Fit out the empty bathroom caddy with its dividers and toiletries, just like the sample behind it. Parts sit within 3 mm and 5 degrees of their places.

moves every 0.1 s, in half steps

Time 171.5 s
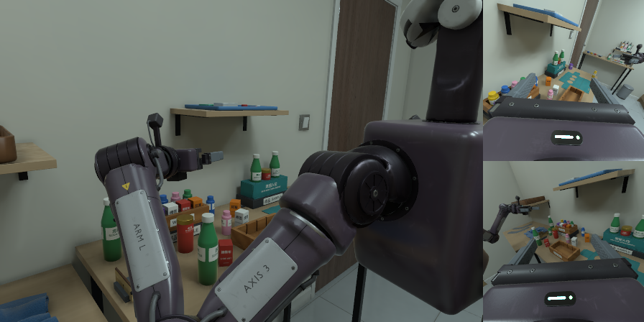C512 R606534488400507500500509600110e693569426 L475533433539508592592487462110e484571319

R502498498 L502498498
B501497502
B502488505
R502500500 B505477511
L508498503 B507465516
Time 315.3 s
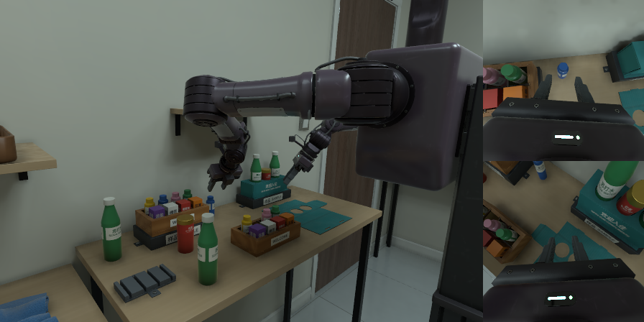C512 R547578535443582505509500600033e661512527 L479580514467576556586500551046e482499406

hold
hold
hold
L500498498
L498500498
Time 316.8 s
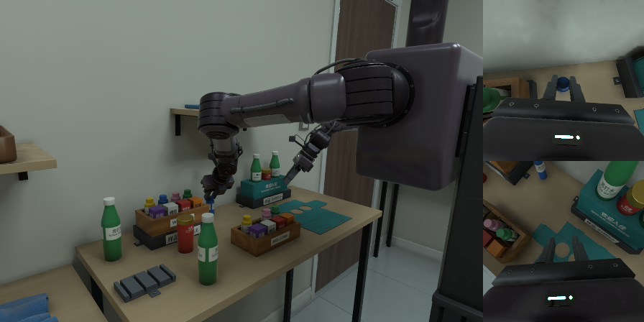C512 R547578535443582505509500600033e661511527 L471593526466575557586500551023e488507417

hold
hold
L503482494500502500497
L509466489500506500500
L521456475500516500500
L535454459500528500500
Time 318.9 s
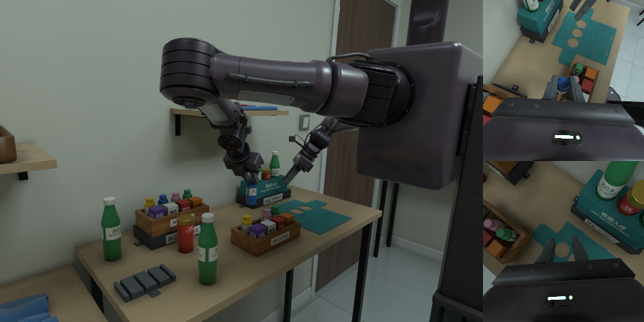C512 R547578535443582505509500600033e661511527 L512563482534575557585501448023e480487371

L528516466500522500500
L518520482
L507516493
L502508498
hold
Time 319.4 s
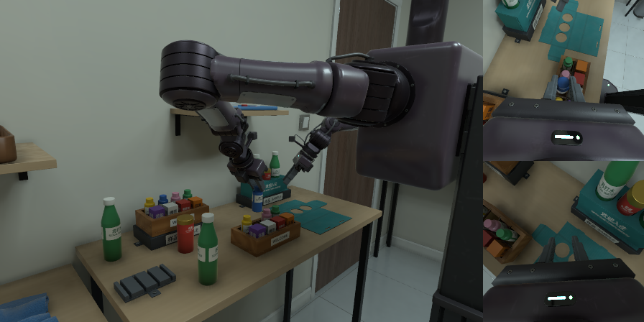C512 R546578535443582505509500600033e661511527 L516568478539575553580501440023e480489370

hold
hold
L502514498
L502532498
L500546500
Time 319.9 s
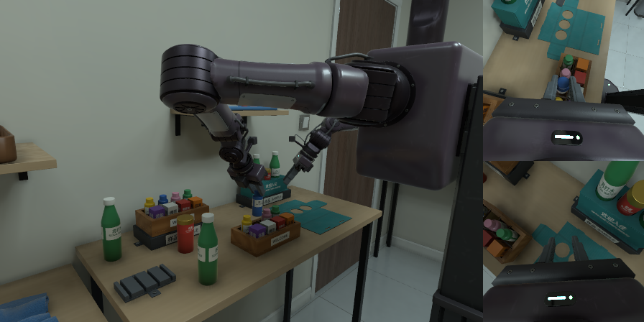C512 R547578535443582505509500600033e661511527 L516572478539575553580501440023e480490371

L500552500502500500500e497512523
L502556498e497516523
L500554498
L502546498
L502534498
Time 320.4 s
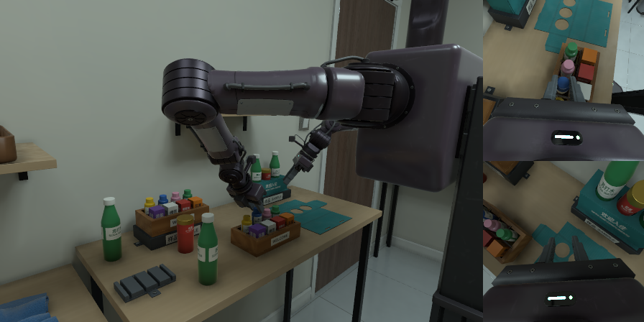C512 R546578534443582505509500600033e661512527 L516587478540575554580501440023e479495376

L502522498
L502514498
hold
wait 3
L500498498500500500510
hold
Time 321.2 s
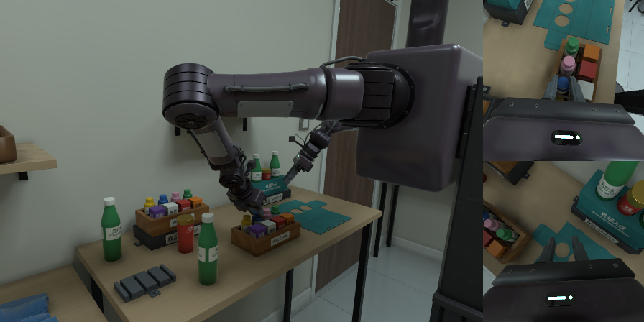C512 R546578535443582505509500600033e661512527 L516590478539575554580501440023e479497377

hold
hold
L502496498
L502482498
L502462498500500500532
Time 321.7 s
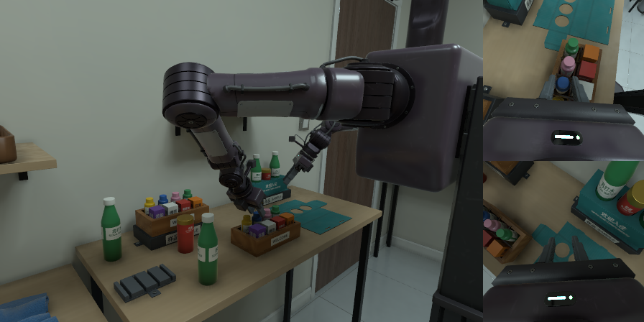C512 R546578535443582505509500600033e661512527 L516588478539575554580501440033e479496376

L505434493498500502500
L508412487495500505540
L511402478493500505529
L513400474491500505500e507454477
L511410474491502505500e508456487
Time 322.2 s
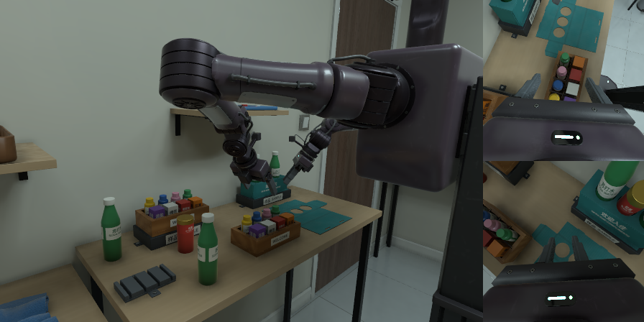C512 R547578534443582505509500600033e661512527 L518565474536579550580501440090e480487368

L509428479491502505500
L508458485492500503500
L505482491
hold
L502498498
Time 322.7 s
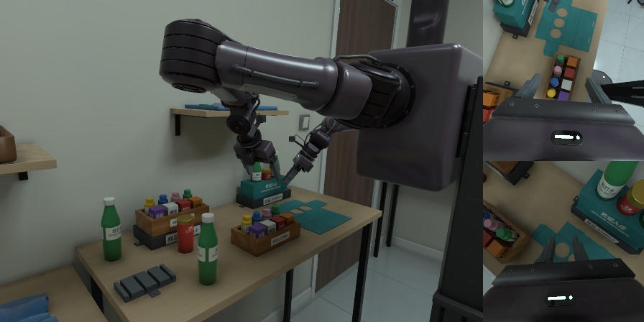C512 R546578535443582505509500600033e661512527 L519555471535582546580500440090e481482366

hold
hold
hold
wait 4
L497492494500496500460
L489490489498492500460
